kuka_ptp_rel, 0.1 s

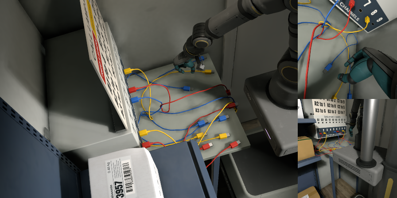R joints 51 4 19 131 -12 21 6, 361 -190 956, -23 3 -97, 85 -48 -22, 14, tips 13 21 104, 13 58 106, 6 37 62. Torso joints 578. Base. Camera 509 484 1883, 2 -55 -84, -96 23 -17

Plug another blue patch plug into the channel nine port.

PTP_REL {A1 0.43, A2 3.41, A3 0.82, A4 -4.30, A5 0.91, A6 4.49, A7 -6.05}
GRIP(13.7)
